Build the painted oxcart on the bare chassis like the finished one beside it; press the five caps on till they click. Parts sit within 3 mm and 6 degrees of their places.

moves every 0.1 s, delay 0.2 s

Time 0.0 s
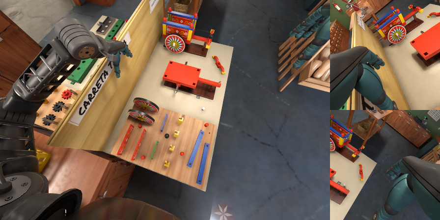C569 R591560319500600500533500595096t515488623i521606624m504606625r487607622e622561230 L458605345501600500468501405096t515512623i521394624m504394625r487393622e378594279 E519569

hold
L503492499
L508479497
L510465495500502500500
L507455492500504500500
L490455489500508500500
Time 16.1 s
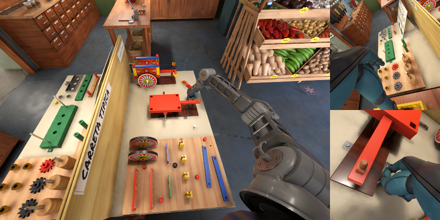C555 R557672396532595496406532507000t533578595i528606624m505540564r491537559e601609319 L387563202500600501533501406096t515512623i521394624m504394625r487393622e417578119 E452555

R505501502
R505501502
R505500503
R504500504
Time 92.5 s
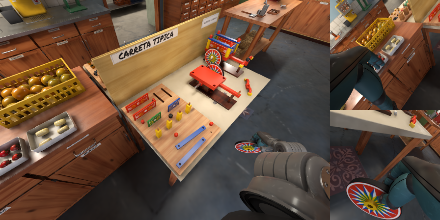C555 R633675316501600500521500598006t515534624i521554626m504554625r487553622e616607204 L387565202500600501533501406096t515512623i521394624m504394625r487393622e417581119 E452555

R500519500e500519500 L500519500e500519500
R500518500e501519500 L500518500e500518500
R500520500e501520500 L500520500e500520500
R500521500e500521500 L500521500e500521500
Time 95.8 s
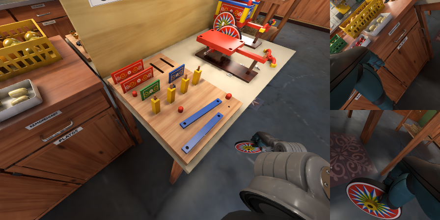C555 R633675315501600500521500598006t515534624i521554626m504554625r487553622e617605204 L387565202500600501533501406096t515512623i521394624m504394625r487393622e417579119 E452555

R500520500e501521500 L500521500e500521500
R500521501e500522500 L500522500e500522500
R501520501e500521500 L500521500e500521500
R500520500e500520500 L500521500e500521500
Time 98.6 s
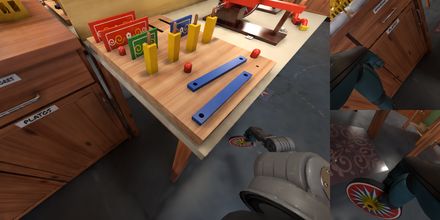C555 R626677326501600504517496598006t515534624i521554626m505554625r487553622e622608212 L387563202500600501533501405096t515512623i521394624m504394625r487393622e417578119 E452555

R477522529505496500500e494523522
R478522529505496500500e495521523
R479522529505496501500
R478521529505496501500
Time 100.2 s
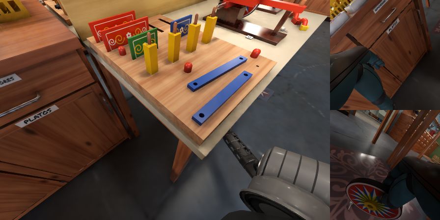C555 R585717379491594532493468594006t515534624i521554626m505554625r487553622e603641262 L387563202500600501533501406096t515512623i521394624m504394625r487393622e417578119 E452555

R483523528503497501500
R489520524502498501500
R495515518502499500500
R499509509
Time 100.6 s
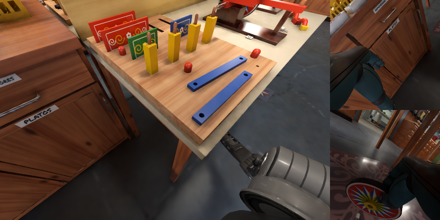C555 R577726390487593535490464593006t515534624i521554626m505554625r487553622e599641277 L387563202500600501533501406096t515512623i521394624m504394625r487393622e417578119 E452555

R500503501500500500500
R500501498
hold
R500501501
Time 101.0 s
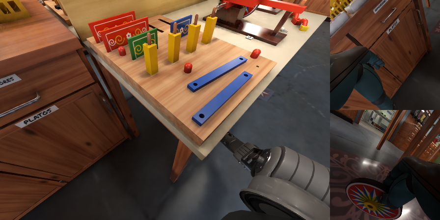C555 R575730395487592536489462592006t515534624i521554626m505554625r487553622e596639286 L387563202500600501533501406096t515512623i521394624m504394625r487393622e417578119 E452555

R499506501
R499511500
R500514498
R501513497499499499500
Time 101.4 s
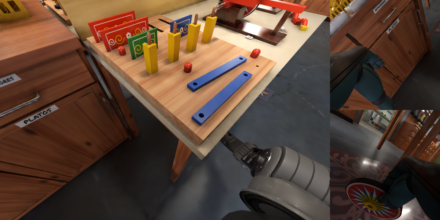C555 R575732395487592536489462592006t515534624i521554626m505554625r487553622e594639288 L387563202500600501533501406096t515512623i521394624m504394625r487393622e417578119 E452555

R502508492498499498500
R502503488498500498500t504538482
R502502484497500498500
R502500483498500497500
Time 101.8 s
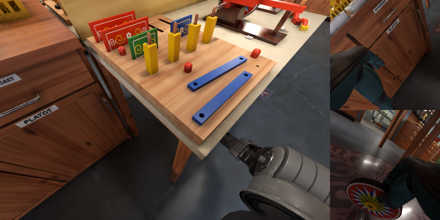C555 R576736392488593534487464593006t515534624i521554626m505554625r487553622e593640288 L387563202500600501533501406096t515512623i521394624m504394625r487393622e417578119 E452555

R501499485498500497500
R501498486498501498500
R501498486498501498500
R502499485498501498500
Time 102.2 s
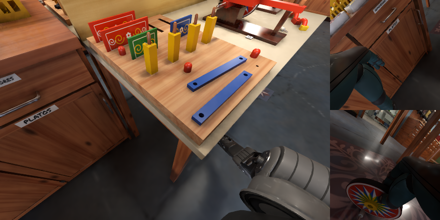C555 R576737385492595531486468594006t515533625i521554626m505554625r488553622e595642278 L387563202500600501533501406096t515512623i521394624m504394625r487393622e417578119 E452555

R501499485498500498500
R501499485498500497500
R502499485498501497500
R502499485498501498500
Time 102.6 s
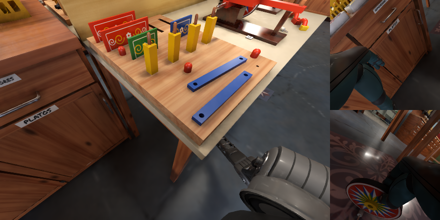C555 R577736380495596528487471595006t515533625i521554626m505554625r488553622e594644271 L387563202500600501533501406096t515512623i521394624m504394625r487393622e417578119 E452555

R501499485498501498500
R501499485498500498500
R501499485498500497500
R501499486498501497500
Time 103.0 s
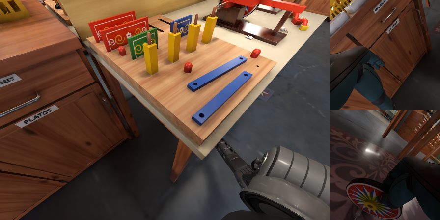C555 R578736372499597525487475596006t515533625i521554626m505554625r488553622e592646261 L387563202500600501533501406096t515512623i521394624m504394625r487393622e417578119 E452555

R500499486498501498500
R500499487498501498500
R501500492
hold
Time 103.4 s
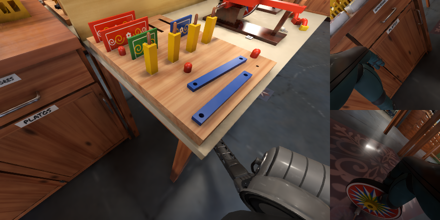C555 R578736366503597522487478597006t515533625i521554626m505554625r488553622e590647256 L387563202500600501533501406096t515512623i521394624m504394625r487393622e417578119 E452555

hold
R500499501
hold
Rt505538481m500495498r501494497
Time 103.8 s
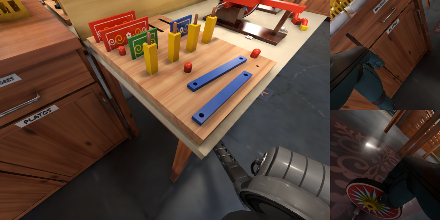C555 R579736364504598521487479597006t515533625i521554626m505554625r488553622e589647254 L387563202500600501533501406096t515512623i521394624m504394625r487393622e417578119 E452555

hold
hold
R495499501499504500500
R491499500498508500500
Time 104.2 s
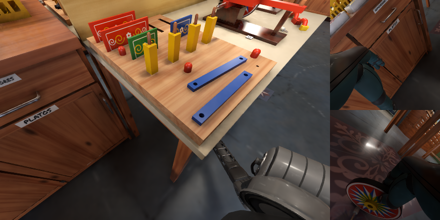C555 R579736364504598521487479597006t516533625i521554626m505554625r488553621e589647254 L387563202500600501533501406096t515512623i521394624m504394625r487393622e417578119 E452555

R491499494498506500500r501496498
R496499488
R504499484499501499500e505498487
R506499484498500499500e511497488
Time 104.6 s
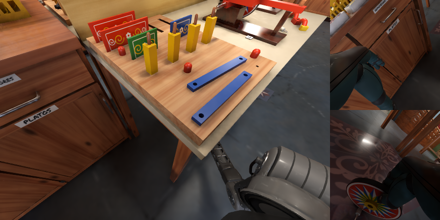C555 R576736362505598519494482598006t516533625i521554626m504554625r488553621e580649250 L387563202500600501533501406096t515512623i521394624m504394625r487393622e417578119 E452555

R504499485e512496489
R500500486499500500500e512496489
R499500485499500500500e512496489
R501500484498500500500e512496489
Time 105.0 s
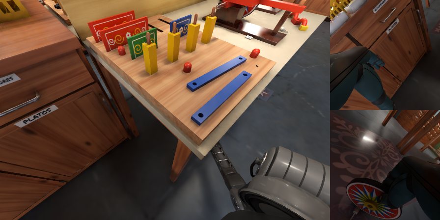C555 R577735356506598517494484598006t516533625i521554626m504554625r488553621e583648246 L387564202500600501533501406096t515512623i521394624m504394625r487393622e417578119 E452555

R503499484e512495490
R504499485499500500500e512494490
R502499486499500500500e512494491
R501500485498500500500
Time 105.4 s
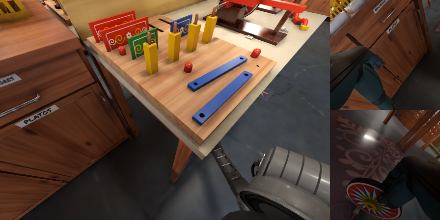C555 R578735349507599515494486599006t516533625i521554626m504554625r488553621e588646241 L387563202500600501533501406096t515512623i521394624m504394625r487393622e417578119 E452555

R501500485
R502500485499500500500e509494491
R502499485499500500500e511494491
R503499484498500500500e510494491
